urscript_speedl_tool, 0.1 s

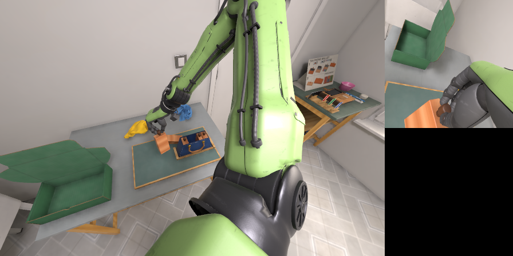R -152 446 376, 0 100 0, -99 0 10, 7, tips 14 35 124, 25 59 125, 6 55 125, -10 43 55. Base. Head -49 49. Camera 762, 0 75 66, 100 0 0

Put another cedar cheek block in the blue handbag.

speedl(in_tool([-0.051, -0.043, -0.013, -0.06, 0.04, -0.65]), a=5)
rq_move(255)
set_thumb([0.000, 0.000, 0.000])
set_index([0.000, 0.000, 0.000])
set_middle([0.000, 0.000, 0.000])
set_ring([0.000, 0.000, 0.000])
set_base([0.000, 0.000, 0.00])
set_head([0.00, 0.00])
